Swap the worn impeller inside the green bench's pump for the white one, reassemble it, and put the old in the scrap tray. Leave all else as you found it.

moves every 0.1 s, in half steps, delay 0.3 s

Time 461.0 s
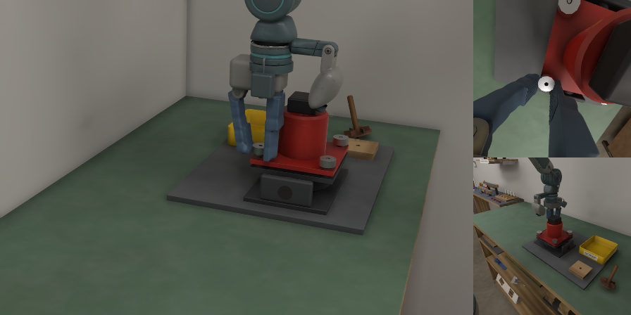C521 R515602518501600500591499459024e583475495

R488498506502606502500
R490498508502606502500
R492498508502598502510
R496496504502562502500
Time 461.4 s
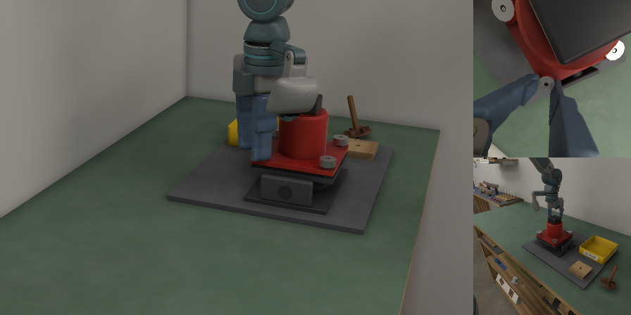C521 R512602518501600500537500407024e582477495

R500494498502516502500
R506494492500460500500
R512496490500416500500
R516498494500398500500
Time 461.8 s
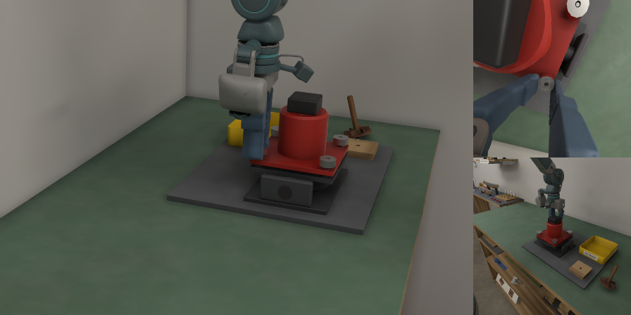C521 R510602519500600500473500404028e581478495

R518498496500394500500
R518496500500394500500
R520496502500394500500
R518496506500394500500
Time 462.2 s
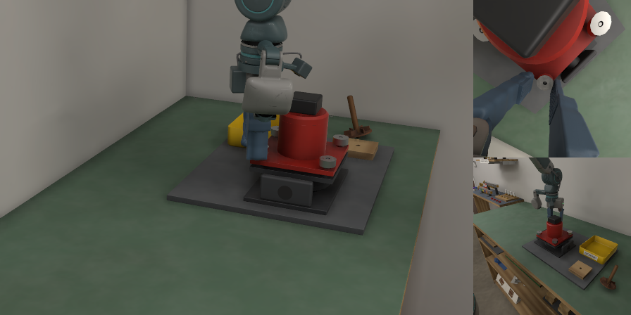C521 R511602517500600500521500402034e582477494

R514498508500402500466
R508498506500438500500
R500498504500484500500
R494496500500540500500
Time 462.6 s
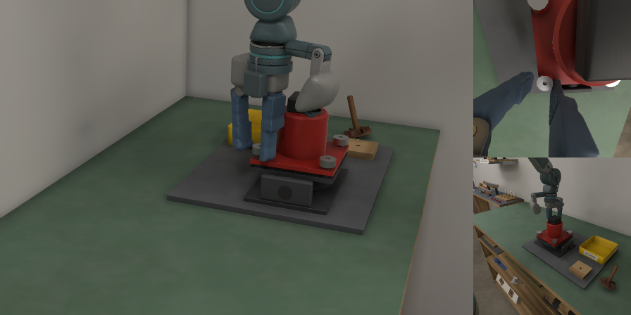C521 R515602517500600500584500446034e583475495

R492498496500584500500
R488498498500604502500
R488496500500606502500
R488496502502606502500
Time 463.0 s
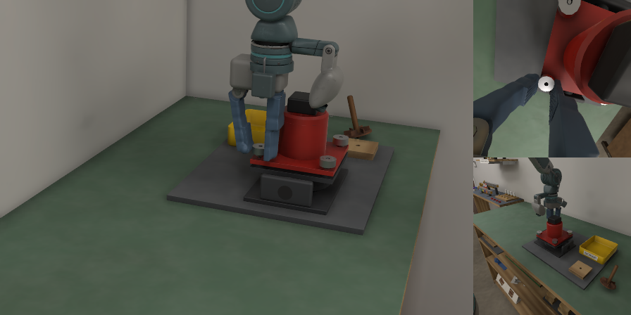C521 R515602518501600500592499460024e583475495

R488496504502606502500
R490496508502606502500
R492496508502598502510
R496496504502562500500
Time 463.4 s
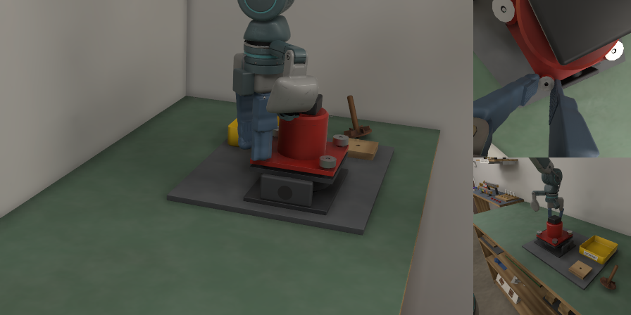C521 R512602518501600500537500407024e582477495

R500496498502516500500
R506496492502460502500
R512498490500416502500
R516498494500396500500
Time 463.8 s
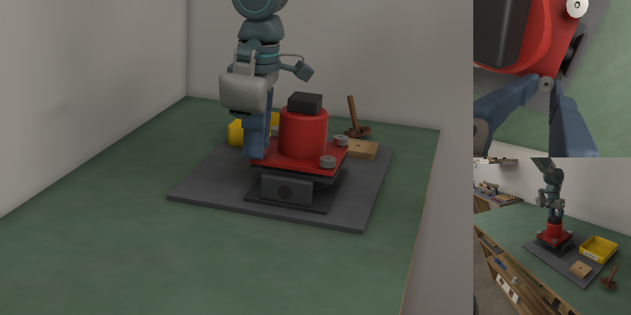C521 R510602519501600500473500404027e581478495

R518498496500394500500
R518498500500394500500
R520496502500394500500
R518496506500394500500
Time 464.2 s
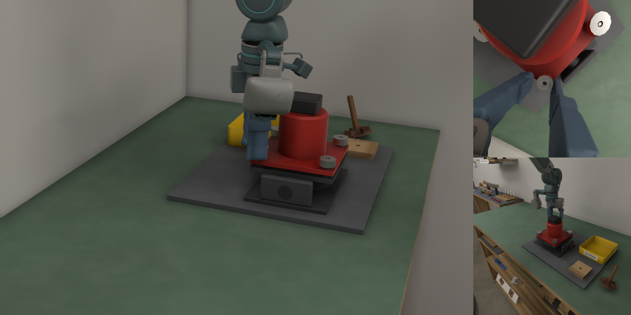C521 R511602517500600500521500402034e582477494

R516496508500402500466
R508498506500438500500
R498498504500484500500
R496498498500540498500
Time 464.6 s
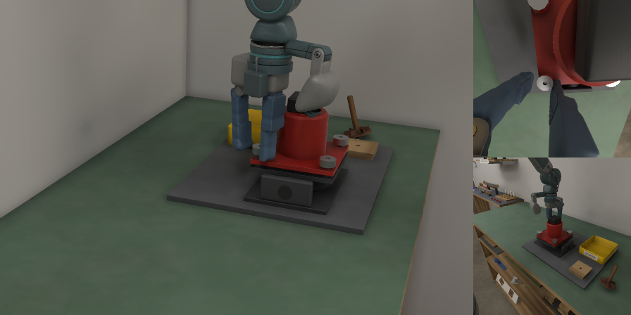C521 R515602517500600500584500446034e584475495

R492498496500584500500
R488498498502604502500
R488498500502606502500
R488498502500606502500
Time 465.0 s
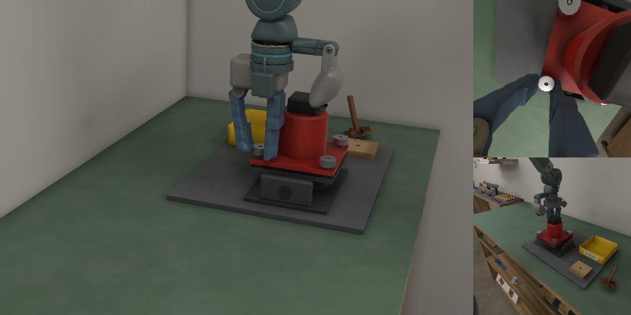C521 R515602518501600500592499460024e583475495

R488498504500606502500
R490498508502606502500
R492498508502598502510
R494498504502562502500
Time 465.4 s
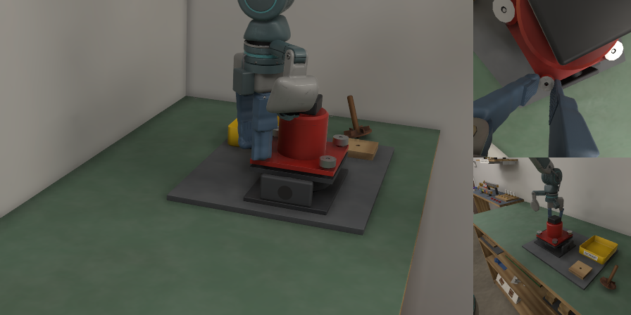C521 R512602518501600500537499407024e582477495

R498498498502516500500
R506498492502460500500
R514498490500416502500
R518496494500396502500
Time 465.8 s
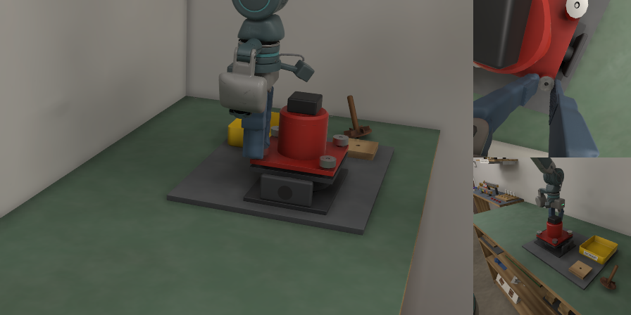C521 R510602519500600500472500404030e581478495

R520496498500394500500
R518496500500394500500
R518498502500394500500
R516498506500394500500
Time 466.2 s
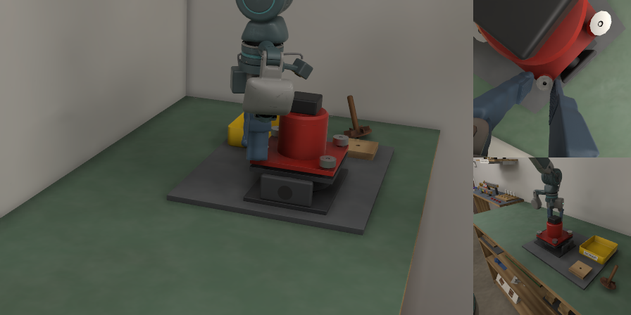C521 R512602517500600500521500402034e582476494

R516498506500400498466
R508498506500438500500
R500496504500484500500
R494496500500540500500
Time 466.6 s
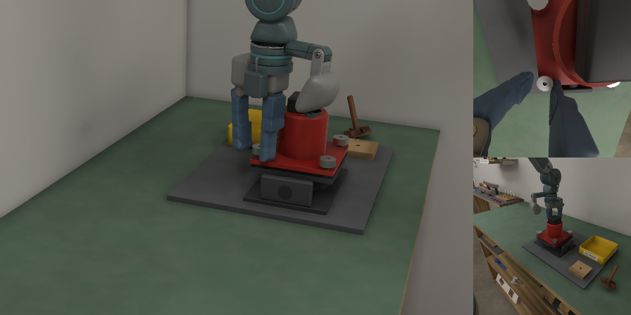C521 R515602518500600500584500446034e583475495

R492496496500584500500
R488496498502604500500
R488496500502606500500
R488496502500606502500
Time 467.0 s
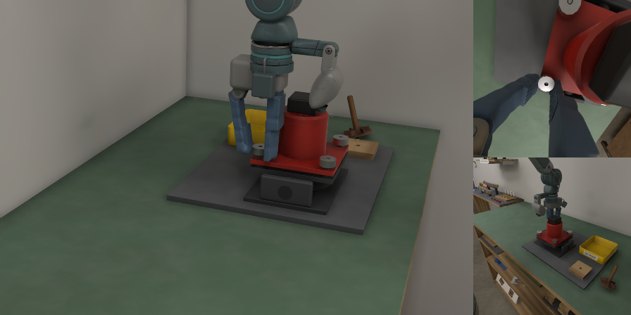C521 R515602518500600500592500460024e583475495

R488496504500606502500
R490496508502606502500
R492496508502598502500
R496496506502562502500
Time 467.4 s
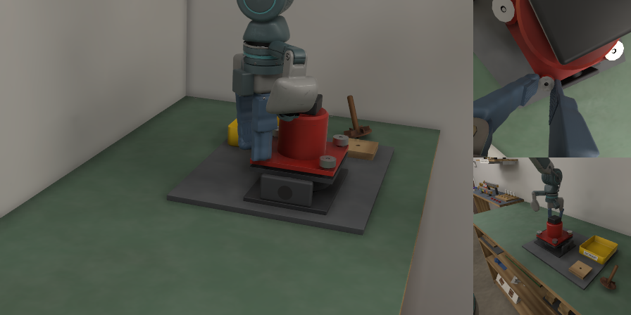C521 R512602518501600500537499407024e582477495

R500496504
R502496502502504502500
hold
hold
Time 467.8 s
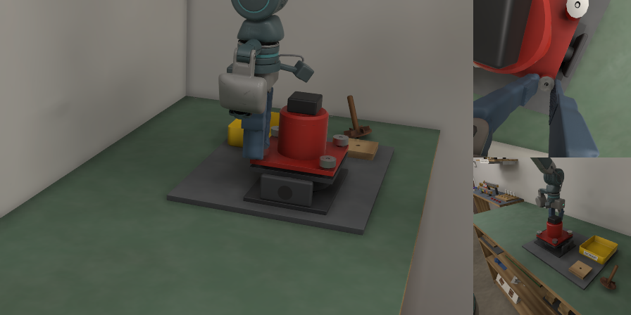C521 R510602519501600499473500404024e581478496

R502496498502498500510
R502496494502492500500
R506496490500456500500
R512498490500418500500
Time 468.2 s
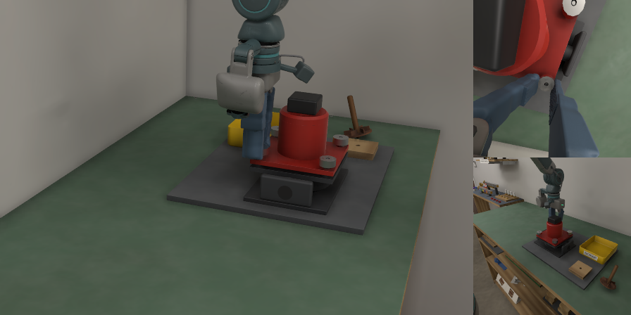C521 R510602519500600500471500404024e581478495

R516498494500398500500
R518498496500394500500
R520498500500394500500
R520498502500394500500
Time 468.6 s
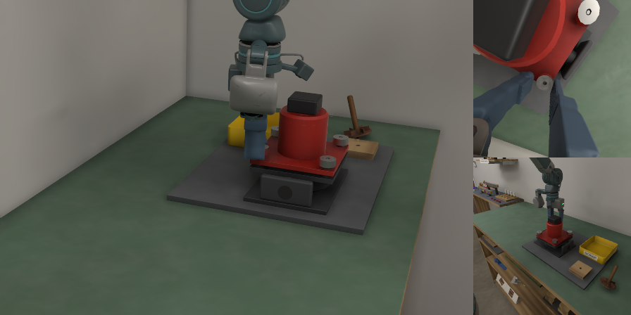C521 R511602517500600500502500400034e581477495

R518496506500394500500
R514496508500402500466
R508498506500438500500
R500498504500484500500
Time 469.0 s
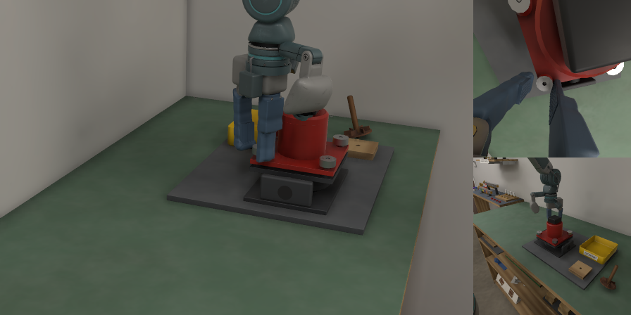C521 R514602517500600500572500431034e583475494

R494498500500540500500
R492498496500582500500
R490498496500604500500
R488498498500606502500
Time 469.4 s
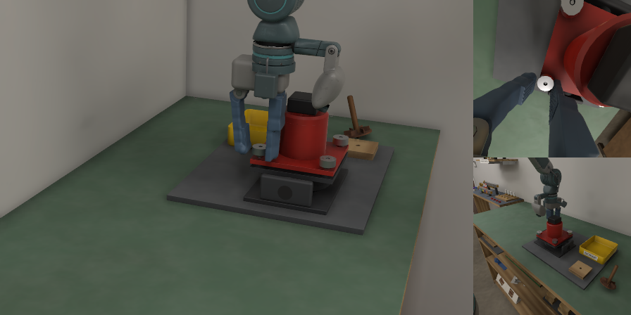C521 R515602518500600500595500470025e584475495

R488498502502606502500
R490498504502606502500
R490498506502606502500
R492498508502598502510
